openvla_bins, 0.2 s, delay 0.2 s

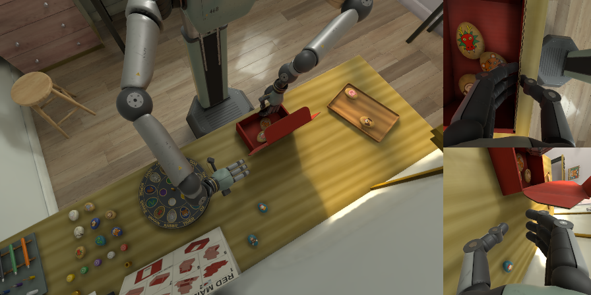R 76 89 884, 70 -30 64, 53 -39 -76, 30, tips 0 -25 145, 23 23 147, 0 23 146, -23 23 147. L 203 -177 1037, -24 47 85, -50 -81 31, 0, tips 0 10 145, 23 -5 147, 0 -6 146, -23 -6 146. Base. Camera 976, -4 -34 -94

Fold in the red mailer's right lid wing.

127 128 129 128 128 128 61 128 128 128 128 128 128 128 128 128 128 128 128 128 128 128 128 128 128 1 128 128 128 128 128 128 128 128 128 128 128 128 128 128 128
